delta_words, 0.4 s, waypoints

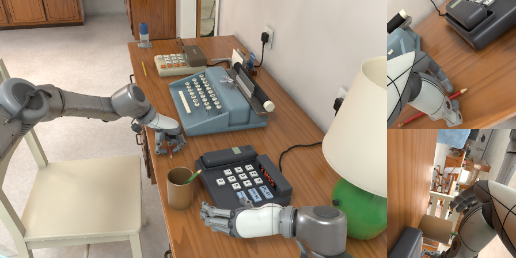R 87 631 556, -43 37 82, -90 -10 -43, 91, tips 10 -3 134, 25 105 135, 7 104 136, -11 105 132. L -65 709 863, 0 100 0, -96 0 -27, 7, tips 17 -34 123, 18 -68 124, 6 -47 79, -11 -43 71. Camera 713, 1 58 81, 100 -2 0

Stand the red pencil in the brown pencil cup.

R right 0 close 1t500500500i500500500m500500500r500500500 L down 3 tipaway 0 close 6t501495500i500504501m500500501r500500500
